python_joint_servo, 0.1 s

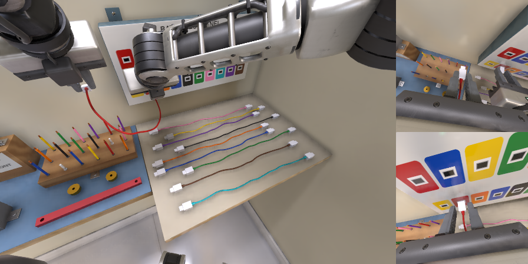R joints 112 -9 -107 84 63 -50 79, 496 208 169, 64 42 -64, 55 -83 0, 26. L joints 147 60 -119 135 -90 98 -77, 369 286 243, 46 37 -81, 61 -79 -1, 15. Torso joints 371. Base. Head 9 46. Camera 120 12 396, 69 11 -71, 15 -99 0
right.servo_j([1.954, -0.159, -1.874, 1.458, 1.098, -0.879, 1.373])
right.gripper.move(0.026)
left.servo_j([2.571, 1.040, -2.070, 2.356, -1.575, 1.707, -1.337])
left.gripper.move(0.015)
torso.move(0.371)
base.move(0.000, 0.000, 0.000)
head.move(0.153, 0.796)

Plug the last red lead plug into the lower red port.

right.servo_j([1.954, -0.158, -1.874, 1.460, 1.098, -0.879, 1.372])
right.gripper.move(0.027)
left.gripper.move(0.000)
head.move(0.151, 0.793)
